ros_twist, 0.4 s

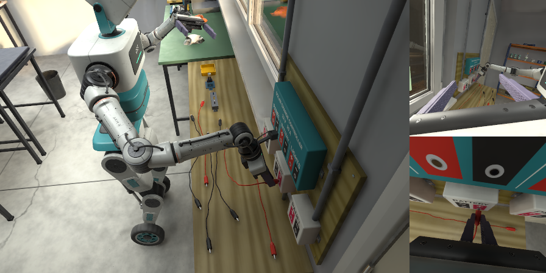R 626 -424 160, 42 2 -91, 5 -100 0, 16. L 395 178 457, 39 -92 -7, -87 -39 31, 128. Base. Camera 450 -1022 948, -5 73 -68, 100 0 -7

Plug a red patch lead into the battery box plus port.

right_twist: {linear: {x: 0.025, y: 0.003, z: 0.001}, angular: {x: 0.00, y: 0.00, z: 0.00}}
right_gripper: {position: 0.000}
left_twist: {linear: {x: 0.000, y: 0.000, z: 0.000}, angular: {x: 0.00, y: 0.00, z: 0.00}}
left_gripper: {position: 0.128}
cmd_vel: {linear: {x: 0.000, y: 0.000}, angular: {z: 0.000}}
